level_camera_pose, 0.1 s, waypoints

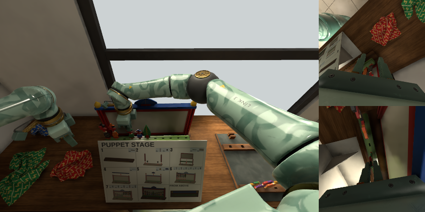R -146 490 359, -1 100 -1, -2 1 100, 10. L -349 436 262, 0 100 0, -65 0 76, 36. Base. Camera 689, 0 69 72, 100 0 0
R463623340499600499498501600010 L413609316500600500435500576036 B500500500

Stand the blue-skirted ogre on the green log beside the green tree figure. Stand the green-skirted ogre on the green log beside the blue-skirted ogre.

R464611340500600499498501600010 L420603315500600500435500576046
